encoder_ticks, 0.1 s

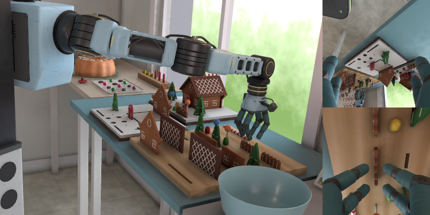R joints 69 73 -76 60 -92 82 17, 458 -585 905, -1 1 -100, -86 51 1, 20, tips 19 -18 131, 19 18 131, -19 18 130, -19 -18 131. L joints 116 83 -111 124 -66 66 51, 414 218 1057, 16 -51 -85, 97 25 3, 112, tips 19 66 131, 19 -66 131, -19 -66 131, -19 66 131. Torso joints 720. Base. Camera -769 -978 1352, 82 49 -29, 53 -85 6
2828,2877,1180,2735,1004,2976,2245,20,19,-18,131,19,18,131,-19,18,130,-19,-18,131,3372,2995,790,3455,1297,2802,2626,112,19,66,131,19,-66,131,-19,-66,131,-19,66,131,720,0,0,2048

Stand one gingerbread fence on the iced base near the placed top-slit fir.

2811,2871,1175,2727,1005,2950,2245,20,19,-18,131,19,18,131,-19,18,130,-19,-18,131,3372,2996,790,3456,1297,2802,2626,112,19,66,131,19,-66,131,-19,-66,131,-19,66,131,720,0,0,2048
